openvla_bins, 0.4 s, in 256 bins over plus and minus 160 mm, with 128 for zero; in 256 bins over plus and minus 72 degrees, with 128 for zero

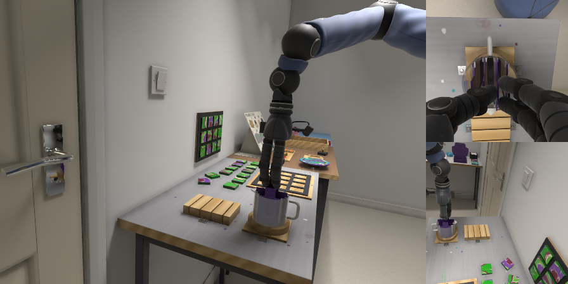R 162 101 683, -9 99 13, -45 7 -89, 0, tips 0 -10 177, 15 11 179, -15 12 178. Camera 359, 6 -98 -18

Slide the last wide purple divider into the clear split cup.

128 122 127 128 128 128 27 128 121 128 128 134 128 128 132 128
